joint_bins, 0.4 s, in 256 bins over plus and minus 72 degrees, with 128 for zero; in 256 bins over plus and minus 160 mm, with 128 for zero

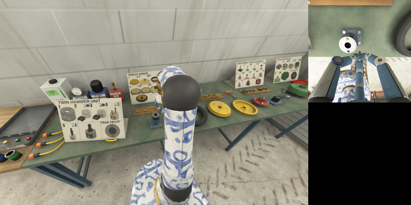R joints 16 14 -8 104 2 63 109, 446 -163 1037, 0 0 -100, -70 -72 0, 3, tips 0 -8 146, 7 4 146, -10 5 146. Torso joints 525. Base. Camera 15 113 1557, 67 -34 -66, -45 -89 0

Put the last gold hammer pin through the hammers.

121 127 130 132 126 125 138 0 128 128 128 128 128 128 128 128 128 128 128 128 128
